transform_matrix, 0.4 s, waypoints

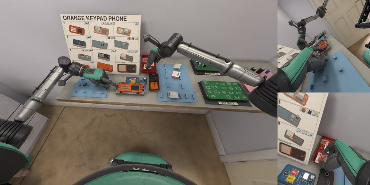R 621 -2 52, -2 39 -92, 100 -1 -3, 13, tips 15 27 124, 15 67 126, 6 44 70, -10 41 62, -21 40 56. L 483 220 -8, 2 -41 -91, 1 91 -41, 0, tips 33 -78 95, 28 -115 119, 6 -40 64, -9 -38 59, -22 -38 55. Base. Head 5 46. Camera 134 7 430, 59 6 -80, 8 -100 -1
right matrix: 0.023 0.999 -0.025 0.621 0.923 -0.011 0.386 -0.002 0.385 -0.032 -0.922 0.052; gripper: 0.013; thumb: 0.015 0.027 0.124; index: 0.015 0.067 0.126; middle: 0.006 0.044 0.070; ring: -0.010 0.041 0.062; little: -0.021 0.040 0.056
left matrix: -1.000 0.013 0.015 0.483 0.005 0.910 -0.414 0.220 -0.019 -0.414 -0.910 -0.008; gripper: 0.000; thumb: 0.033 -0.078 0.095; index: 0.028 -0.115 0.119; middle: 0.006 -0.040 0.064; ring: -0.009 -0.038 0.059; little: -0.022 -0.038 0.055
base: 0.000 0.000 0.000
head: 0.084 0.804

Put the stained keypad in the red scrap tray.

right matrix: 0.024 1.000 -0.018 0.649 0.923 -0.015 0.385 0.003 0.385 -0.026 -0.923 0.026; gripper: 0.000; thumb: 0.015 0.031 0.124; index: 0.015 0.064 0.125; middle: 0.006 0.044 0.069; little: -0.021 0.040 0.055
left matrix: -1.000 0.010 0.016 0.484 0.003 0.913 -0.407 0.227 -0.019 -0.407 -0.913 -0.009; index: 0.028 -0.114 0.120
base: 0.000 0.000 0.001
